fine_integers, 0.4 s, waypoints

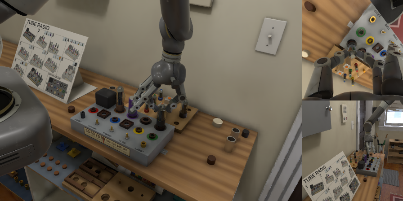R 574 55 140, -4 3 -100, -83 55 5, 23, tips 0 -24 175, 30 108 171, 0 22 178, -30 95 176. Base. Camera 53 -463 610, 57 63 -52, 77 -63 7
57389,5489,13970,14763,-27508,-709,2257,0,-2422,17525,3034,10767,17054,0,2165,17754,-3034,9475,17594,0,0,0

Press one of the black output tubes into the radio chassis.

57382,5472,13285,14773,-27508,-706,800,0,-756,16941,3034,10812,16982,0,-337,16697,-3034,9465,17602,1,0,0
